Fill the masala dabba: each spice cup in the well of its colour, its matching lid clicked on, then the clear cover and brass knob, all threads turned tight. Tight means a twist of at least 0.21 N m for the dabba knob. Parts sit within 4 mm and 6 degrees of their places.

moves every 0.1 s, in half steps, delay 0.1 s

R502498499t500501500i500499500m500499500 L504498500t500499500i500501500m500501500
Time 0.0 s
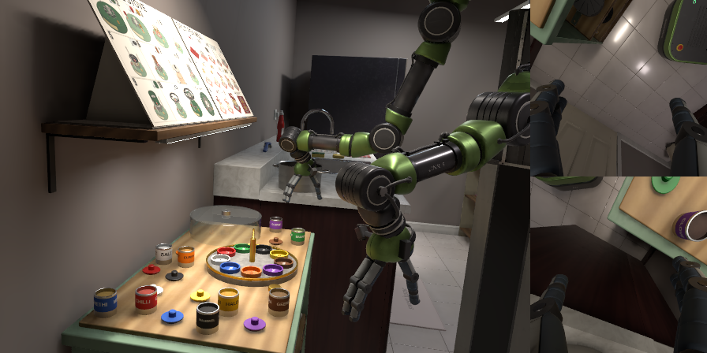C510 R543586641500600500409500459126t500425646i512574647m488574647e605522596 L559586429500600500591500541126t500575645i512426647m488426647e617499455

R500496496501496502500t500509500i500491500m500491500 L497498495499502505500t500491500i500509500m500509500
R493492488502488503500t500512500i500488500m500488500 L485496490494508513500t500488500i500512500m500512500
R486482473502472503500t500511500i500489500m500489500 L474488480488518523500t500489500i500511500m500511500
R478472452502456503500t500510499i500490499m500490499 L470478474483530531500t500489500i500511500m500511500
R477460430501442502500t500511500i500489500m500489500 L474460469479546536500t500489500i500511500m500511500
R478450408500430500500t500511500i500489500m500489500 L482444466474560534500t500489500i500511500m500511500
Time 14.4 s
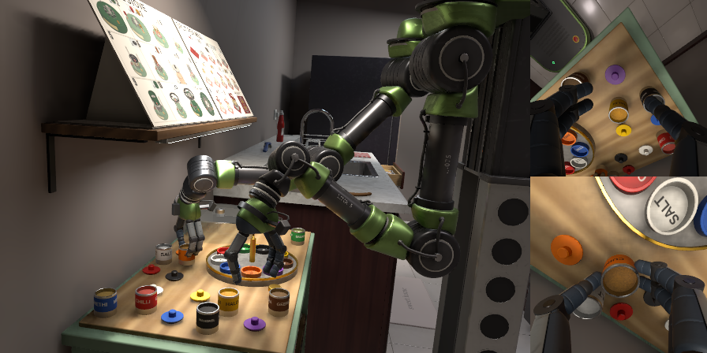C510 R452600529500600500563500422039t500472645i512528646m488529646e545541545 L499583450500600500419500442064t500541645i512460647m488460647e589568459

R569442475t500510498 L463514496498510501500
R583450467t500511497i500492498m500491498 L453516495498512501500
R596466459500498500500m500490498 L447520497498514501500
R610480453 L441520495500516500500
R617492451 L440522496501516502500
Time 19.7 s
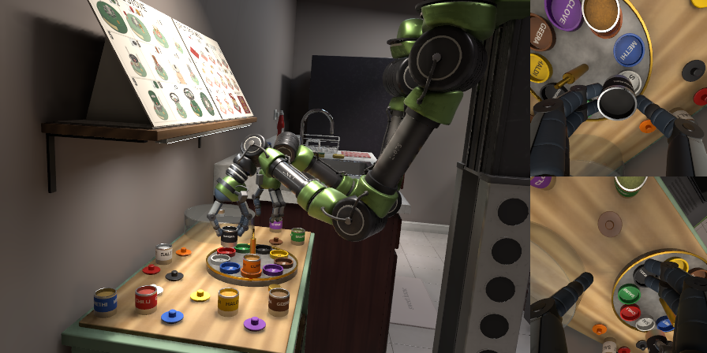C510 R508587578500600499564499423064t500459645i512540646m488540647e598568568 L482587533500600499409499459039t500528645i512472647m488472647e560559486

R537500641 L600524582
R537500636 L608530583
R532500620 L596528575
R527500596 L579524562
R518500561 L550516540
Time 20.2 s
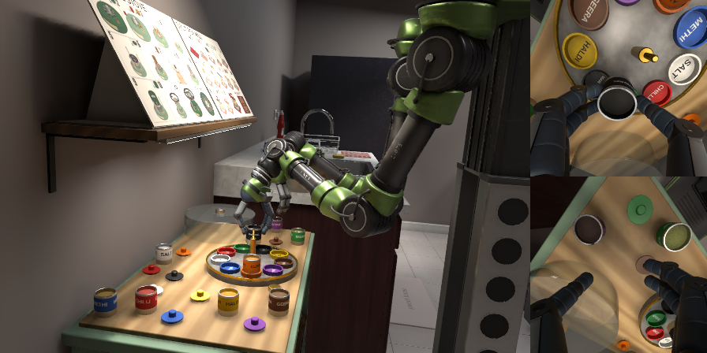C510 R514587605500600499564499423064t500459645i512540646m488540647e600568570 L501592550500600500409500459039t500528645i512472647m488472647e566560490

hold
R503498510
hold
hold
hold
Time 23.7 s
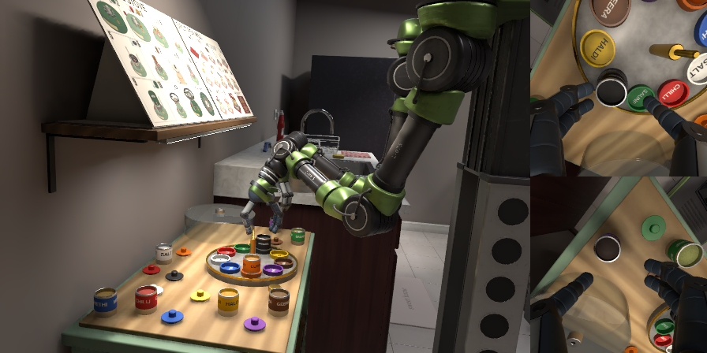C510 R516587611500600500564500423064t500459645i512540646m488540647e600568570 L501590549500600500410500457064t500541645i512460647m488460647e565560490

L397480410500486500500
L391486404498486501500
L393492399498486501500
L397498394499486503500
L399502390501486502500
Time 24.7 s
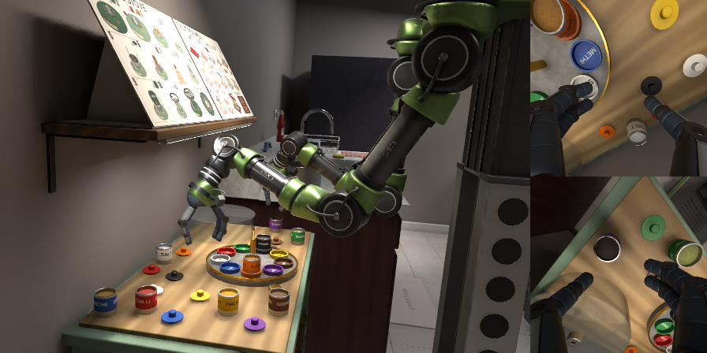C510 R516587610500600500564500423064t500459645i512540646m488540647e601568570 L461588509501600500419501441064t500541645i512460647m488460647e547556480

L407502383499486503500
L407498383501484502500
L410498384500484500500
L408498385500486500500
L410500384498486501500
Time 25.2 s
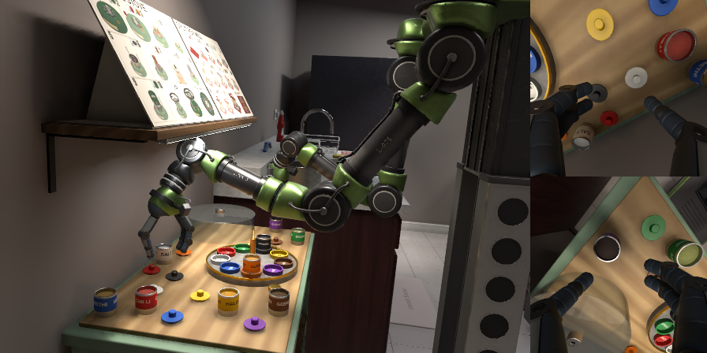C510 R516587610500600500564500423064t500459645i512540646m488540647e601568570 L442588486501600500426501433064t500541645i512460647m488460647e535550473

L410506384499486503500
L413514389499486503500
L424518403499488503500
L440518424499490503500
L464512452
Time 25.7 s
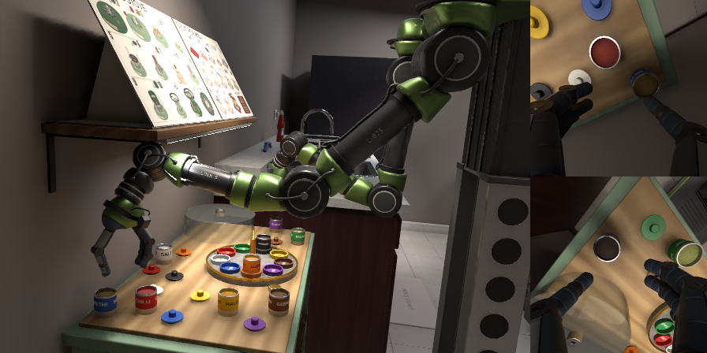C510 R516587610500600500564500423064t500459645i512540646m488540647e601568570 L425591464501600500432500427064t500541645i512460647m488460647e522540466

hold
L497500490500498500500
L501498497
L502498499500500500500
hold
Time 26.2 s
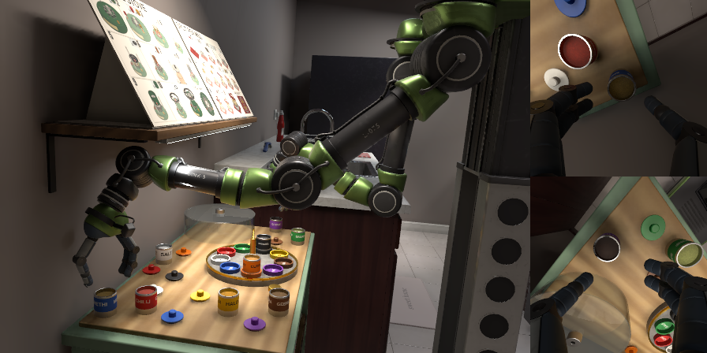C510 R516587610500600500564500423064t500459645i512540646m488540647e601568570 L421592460500600500434500425064t500541645i512460647m488460647e519538465

L502502499t500496500i500504500m500504500
L500514496t500495500i500505500m500505500
L497532495t500495500i500505500m500505500
L496546493t500495500i500505500m500505500
L497554495t500495500i500505500m500505500
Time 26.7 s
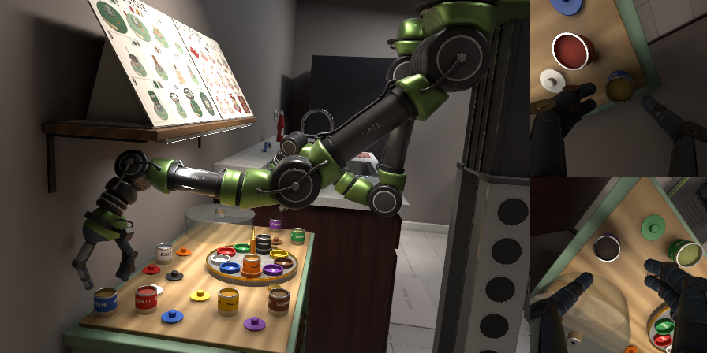C510 R516587610500600500564500423064t500459645i512540646m488540647e601568570 L421596459500600500433500425054t500536645i512465647m488465647e519537465

L500548496t500495500i500505500m500505500
L501538497t500495500i500505500m500505500
L502524499t500495500i500505500m500505500
Lt500496500i500505500m500505500
Lt500496500i500505500m500505500
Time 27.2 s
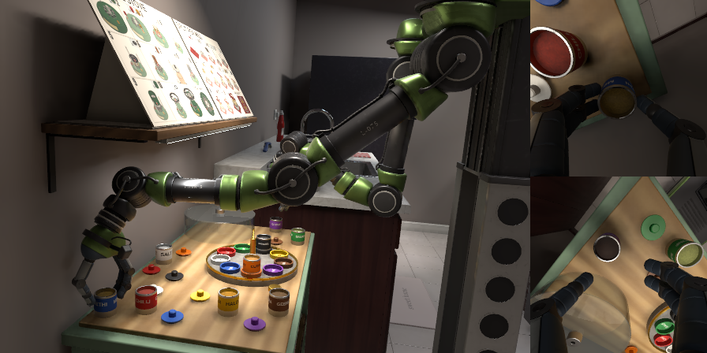C510 R516587610500600500564500423064t500459645i512540646m488540647e601568570 L420604459500600500433500425041t500529645i512471647m488471647e518536465

Lt500498500i500502500m500502500
Lt500494499i500504499m500504499
Lt500490497i500507498m500507498
L503496501t500489497i500508498m500508498
R501502502 L508480505t500488497i500509498m500509498
R503504505 L513460513
R504506511500498500500 L527434533
R506510515 L542418554
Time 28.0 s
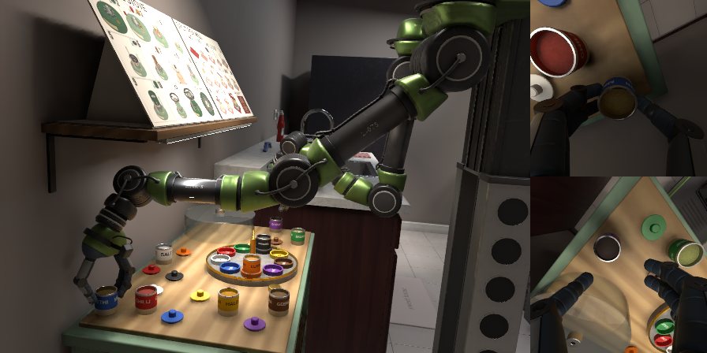C510 R515587611500600500564500423064t500459645i512540646m488540647e601568570 L421601460500600500434500425038t500528645i512472647m488473647e520538465

R505512520500496500500 L560424569
R504516523500496500500 L574440577
R505516525500494500500 L591464583
R506516522 L605482586
R504514519500496500500 L614492590
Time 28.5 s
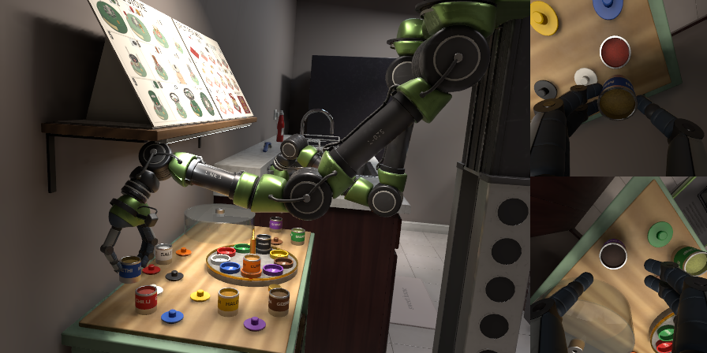C510 R516590615500600500566500425064t500459645i512540646m488540647e601568570 L434589474500600500434500425038t500528645i512472647m488473647e531548471

R505510516 L617496591
L620500591
R503502505 L621502593
L621506593
L618510593
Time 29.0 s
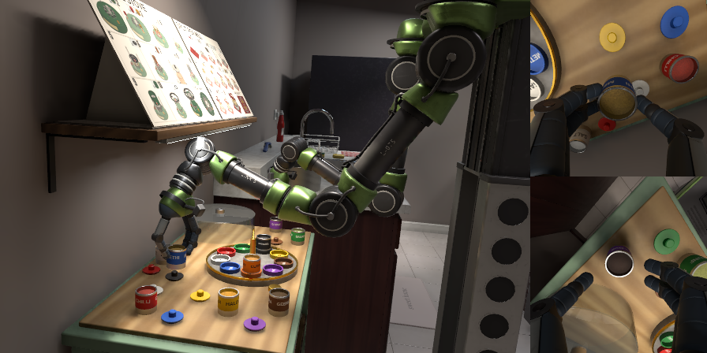C510 R517592617500600500567500426064t500459645i512540646m488540647e601568570 L456588493499600500433499425038t500528645i512472647m488473647e547557476

L617516591
L613522588
L599526576
L580526560
L552518536
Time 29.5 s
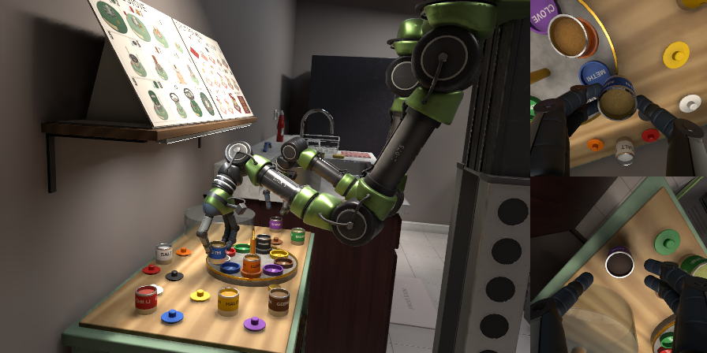C510 R517592618500600500567500426064t500459645i512540646m488540647e601568570 L476592509500600500433499425038t500528645i512472647m488473647e558561478

hold
hold
hold
hold
R502514499t500504500i500496500m500496500 L502504499
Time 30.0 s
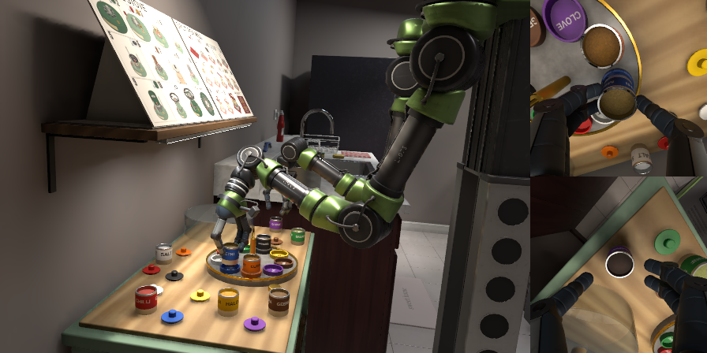C510 R517592618500600500567500426064t500459645i512540646m488540647e601568570 L483594514500600500434500425038t500528645i512472647m488473647e562562478

R503530498t500505500i500495500m500495500 L503508501
R503546498t500505500m500495500 L503516501
R503552498t500505500i500495500m500495500 L502520499
R501548497t500505500i500495500m500495500 L502524499
R501538497t500505500m500495500 L502522499
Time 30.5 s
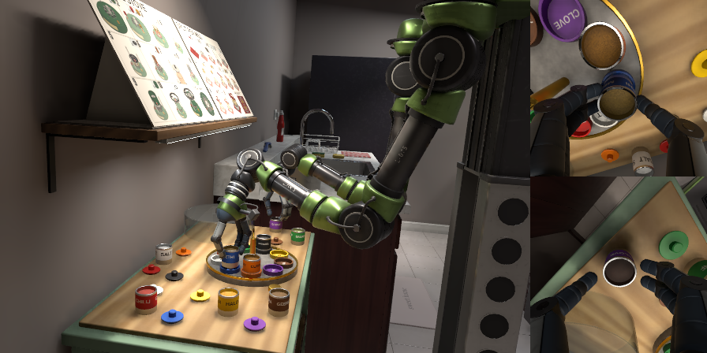C510 R517600618500600500567499425051t500466645i512533646m488534647e604568569 L483597514500600500434500425038t500528645i512472647m488473647e562562478

R502524499t500505500i500496500m500495500 L503518498
Rt500505500i500495500m500495500 L503514498
Rt500505500m500495500 L502510499
Rt500501500i500496500m500495500
Rt500502500i500499500m500498500
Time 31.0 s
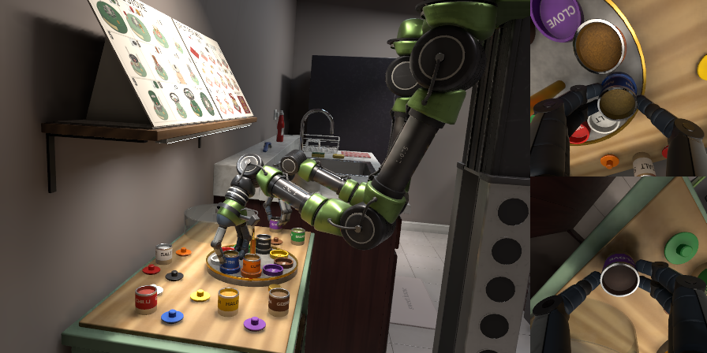C510 R517603618500600500567500426041t500471646i512529646m488528647e604568569 L483600514500600500434500425038t500528645i512472647m488473647e563563478

Rt500507498i500496499m500496499
Rt500511497i500494499m500493498
Rt500511497i500493499m500492498
R501496497t500511497i500492498m500491498 Lt500492498i500507498m500507498
R499484491 L501502497t500497500i500502500m500502500
R500470481500498500500 L501500497t500501500i500499500m500499500
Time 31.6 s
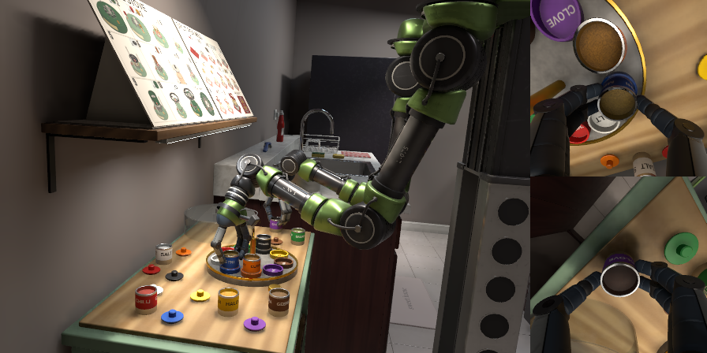C510 R517603617500600500567499426039t500472645i512528646m488528647e604568569 L483600515500600500434500425039t500528645i512472646m488473646e562563478

R499456456 Lt500502500i500498500m500498500
R497450429 L502496496t500503500i500497500m500497500
R496450400503498501500 L503480498t500504500i500496500m500496500
R495454379 L502464496t500511500i500489500m500489500
R495458368500498500500 L496450493501502502500
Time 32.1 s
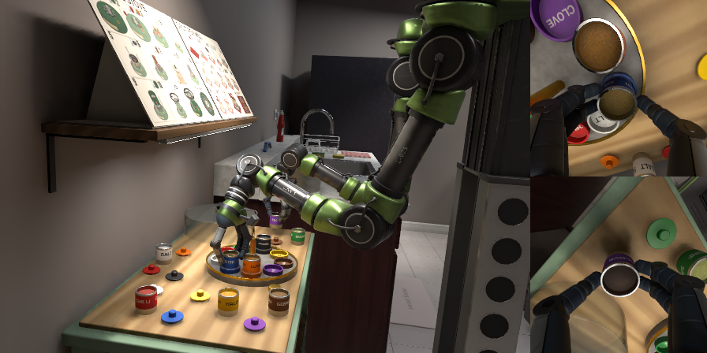C510 R516595606500600501568500426039t500472645i512528646m488528647e606568568 L483599514500600500434500425047t500532645i512468647m488469647e562563478

R495460363 L488446484500504500500i500493500
R494462361498498501500 L469450467500508500500
R496464360 L453458449500512500500
R496466360500496500500 L434468428500518500500
R496470360 L421474414500522500500
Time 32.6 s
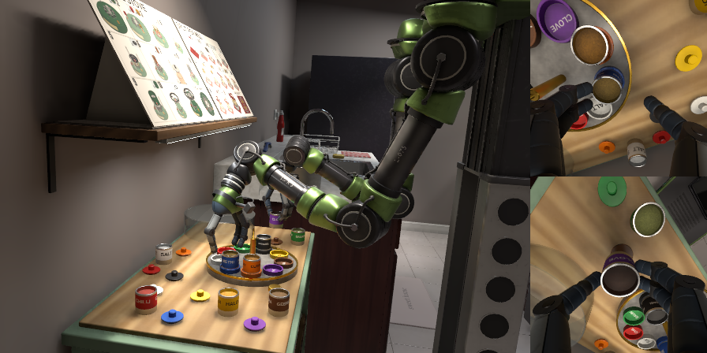C510 R515589582500600501568501427039t500472645i512528646m488528647e606568568 L479590510500600500431500428064t500541645i512460647m488460647e560562478

R497476358 L413480405500524500500
R497484358497498499500 L413486401501524502500
R497494358497498499500 L413494398499524503500
R495502359 L417502396499524503500
R493514360 L419508392499524503500
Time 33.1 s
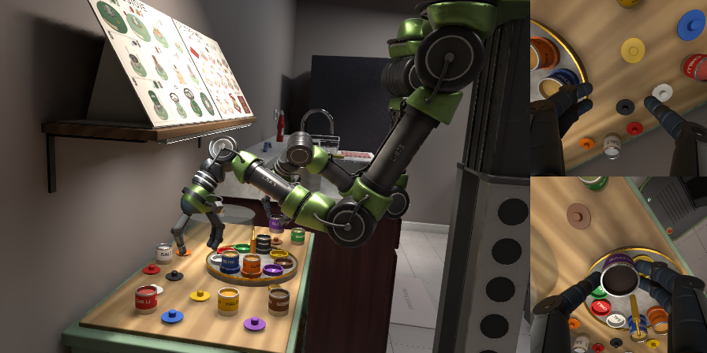C510 R514585551500600501570501428039t500472645i512528646m488528647e598568564 L461587490501600500419501441064t500541645i512460647m488460647e551559472

R491526361499498498500 L422510393501524502500
R489534364500496500500 L427512397500522500500
R490540371 L432514406498520501500
R492536389 L441518421499518503500
R494530413 L454522439499514503500
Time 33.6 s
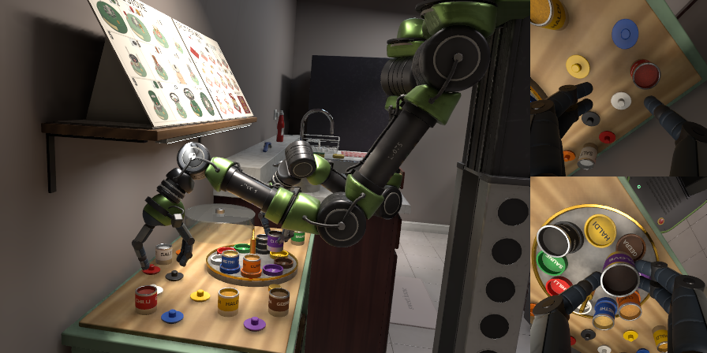C510 R512590524500600502571501430039t500472645i512528646m488528647e591566556 L446590470501600500411501454064t500541645i512460647m488460647e543556465

R497518444 L472516461
hold
hold
hold
hold
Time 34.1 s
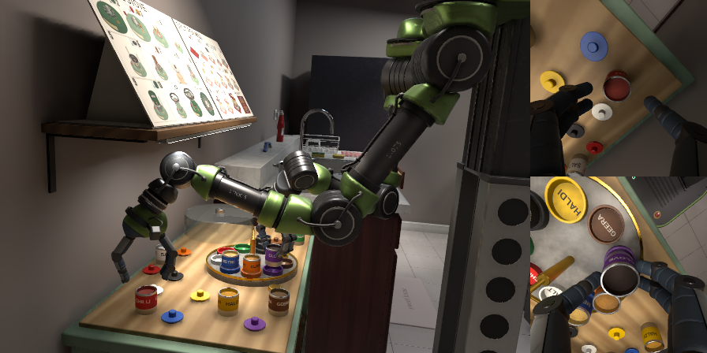C510 R512594515500600501571501430039t500472645i512528646m488528647e588565553 L441592463500600500409500459064t500541645i512460647m488460647e541555463

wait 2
R502500503 L502498503500502500500
L503498505
hold
R502498503
hold
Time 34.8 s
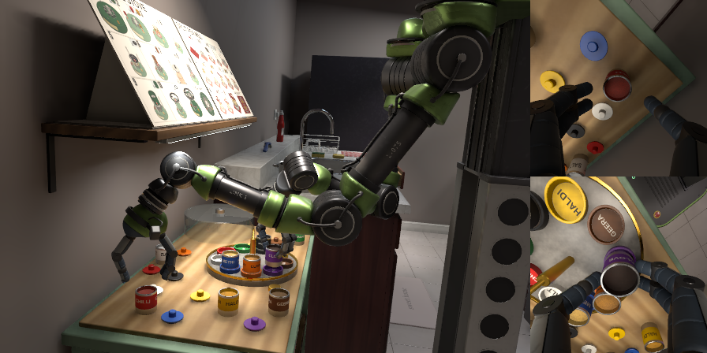C510 R512594515500600501571501430039t500472645i512528646m488528647e589565553 L441592464500600500409500459064t500541645i512460647m488460647e541555463

hold
hold
R502504499 L503514501t500495500i500505500m500505500
R501508497 L501530502
R501516497 L501548502t500495500i500505500m500505500
R501520497 L501554502t500495500i500505500m500505500
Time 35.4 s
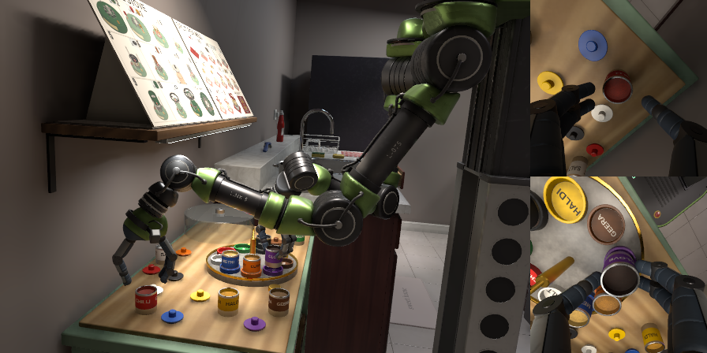C510 R511595515500600501571501430039t500472645i512528646m488528647e589565553 L441596464500600500409500459056t500537645i512464647m488464647e542556463

R502522499 L503548501t500495500i500505500m500505500
R503522501 L503538501t500495500i500505500m500505500
R503518501 L503524501t500495500i500505500m500505500
R503514501 Lt500495500i500506500m500505500
R503508501 Lt500495500i500506500m500505500
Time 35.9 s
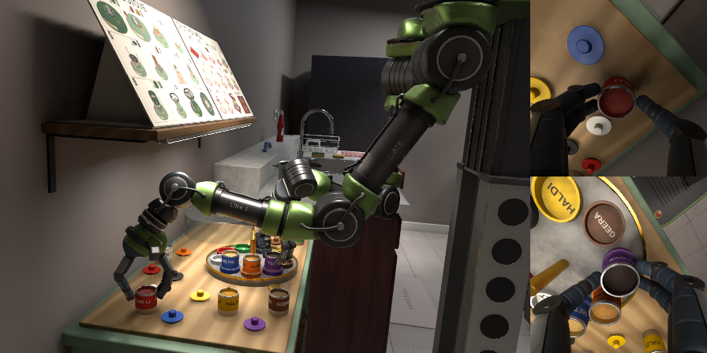C510 R511599515500600501571501430039t500472645i512528646m488528647e589565554 L440603464500600500409500459043t500530645i512470647m488470647e542556463

R503504501 Lt500501500i500502500m500505500
Lt500497499i500503499m500503499
Lt500492498i500506498m500505498
Lt500488497i500508498m500507498
L503498501
Rt500507499i500494499m500493499 L503496501t500489497i500508498m500508498
R503500501500498500500t500502500i500498500m500498500 L505486504
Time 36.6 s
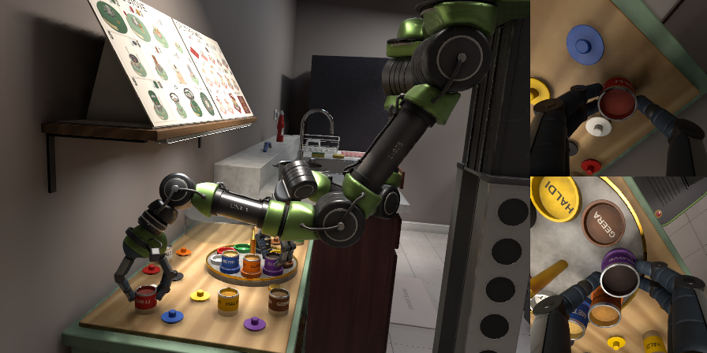C510 R511600515500600501571501430039t500472645i512528646m488528647e590566554 L441604464500600500409500459039t500528645i512473647m488472646e543556463

Rt500499500i500501500m500501500 L505474509
R503498501t500498500i500502500m500502500 L512462523
R503496501t500497500i500504500m500504500 L518454538
R503480501498500501500t500496500i500505500m500505500 L527450561
R502464503497502499500t500489500i500510500m500511500 L534448577
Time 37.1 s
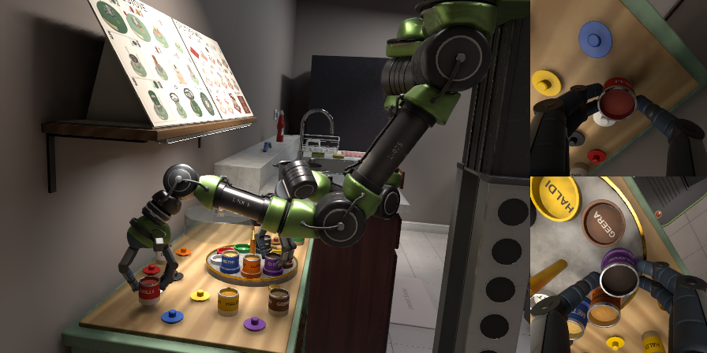C510 R511599514500600501572500430046t500468645i512531646m488531647e590566554 L443598469500600500409500459039t500528645i512473647m488472646e544557465

R504452511 L540452590
R506448522t500493500i500507500 L543456595
R513456548 L547462598
R517466576m500501500 L548470600
R525476604 L549478601
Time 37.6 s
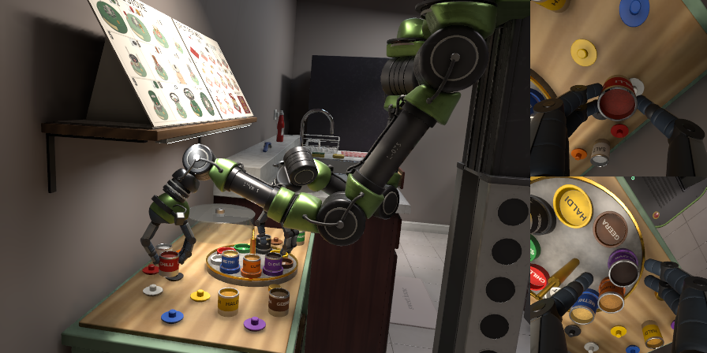C510 R512590520501600499571499430064t500459645i512540646m488540647e590566555 L450589487500600500409500459039t500528645i512473647m488472646e547558471

R529484623 L550486603
R532490632 L552492602
R532494635 L554498603
R533496637 L553502601
R532496635 L553506601
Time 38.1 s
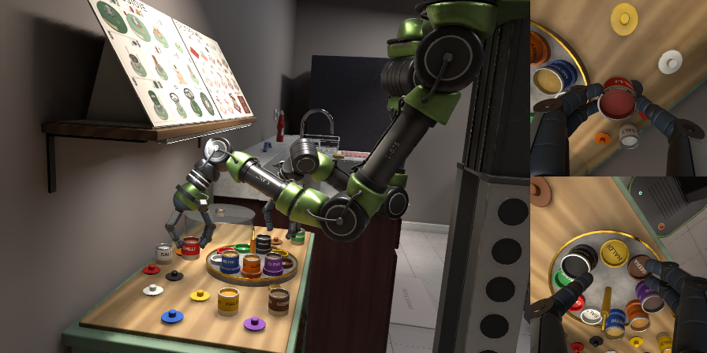C510 R518588546501600499571499430064t500459645i512540646m488540647e602568565 L460588508500600500409500459039t500528645i512473647m488472646e550558478

R533496634 L552506599
R533496634 L554508598
R534496636 L554510598
R533496637 L554512598
R532496635 L553516596
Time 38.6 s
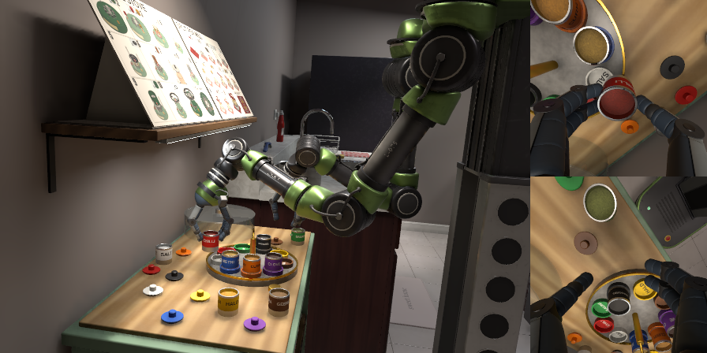C510 R523588573501600499571499430064t500459645i512540646m488540647e614568568 L470590528500600500409500459039t500528645i512473647m488472646e553557485

R530496629 L549518590
R527496612 L542520575
R523496589 L532518558502498499500
R515498556 L521512534
hold
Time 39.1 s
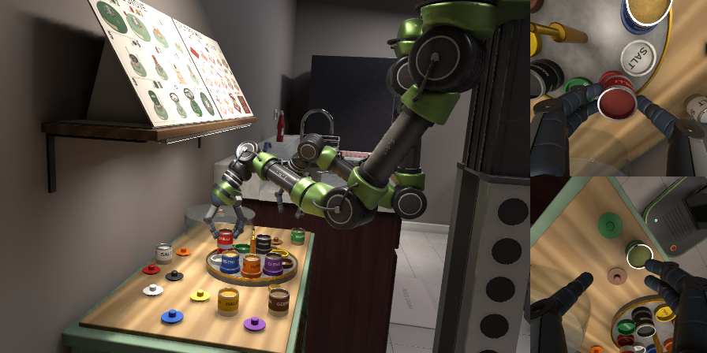C510 R528587593501600499571499430064t500459645i512540646m488540647e617568566 L477594542500600500409500459039t500528645i512473647m488472646e555556490

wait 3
L502498499
hold
R502498496
R501498495 L502498496
hold
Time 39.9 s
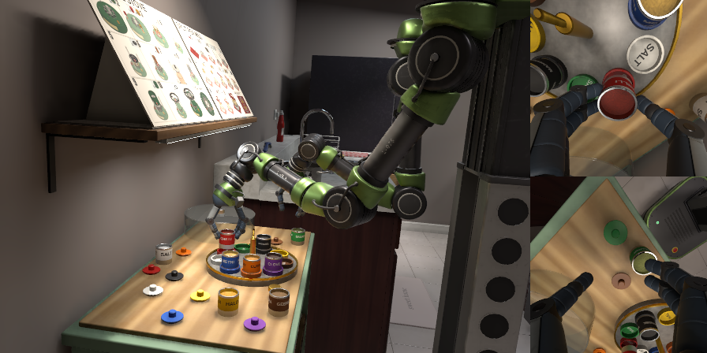C510 R528587596501600500571499430064t500459645i512540646m488540647e617568565 L478594543500600500409500458039t500528645i512473647m488472646e555556491

hold
R501498497
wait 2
L501504497
L501508497
L501516497
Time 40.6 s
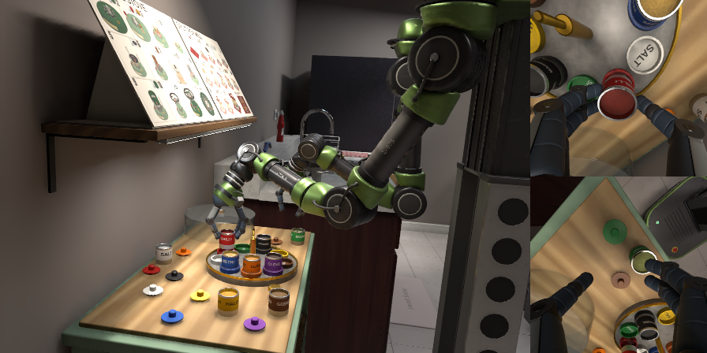C510 R528587595501600500571499430064t500459645i512540646m488540647e617568565 L478595543500600500409500458039t500528645i512473647m488472646e555556491

L502520499
L502522499
L502520499
L502518499
L501514497
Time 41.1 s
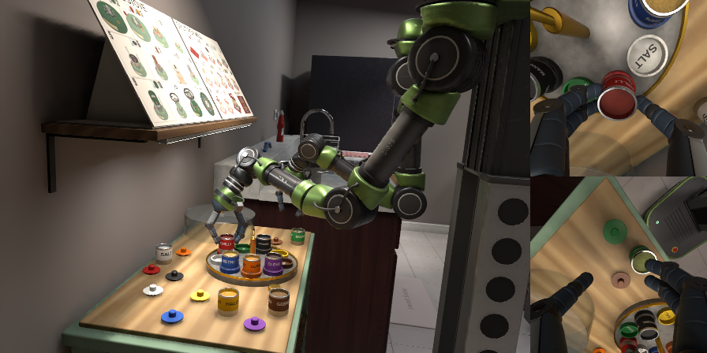C510 R528587595501600500571499430064t500459645i512540646m488540647e617568565 L478599543500600500409500458039t500528645i512473647m488472646e555556491

L501508497
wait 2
Lt500493499i500507499m500506499
L502500499t500497500i500502500m500502500
Lt500501500i500499500m500499500
L502496499t500502500i500498500m500498500
L502482499t500503500i500497500m500497500
L502462496t500504500i500496500m500496500
